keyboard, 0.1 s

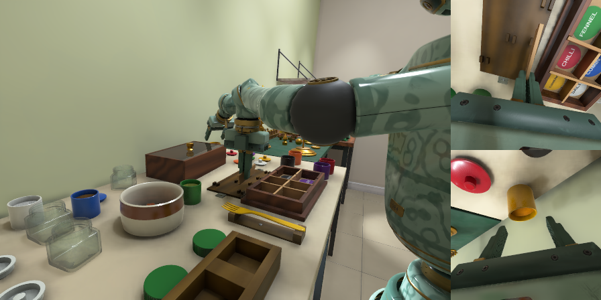R -44 187 1073, -30 76 57, -89 0 -46, 73. L 59 207 608, -1 100 0, 89 1 -46, 4. Base. Camera 265, 1 22 97, 100 -3 0

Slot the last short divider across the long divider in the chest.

L> d4 r15 w1 q4 x3
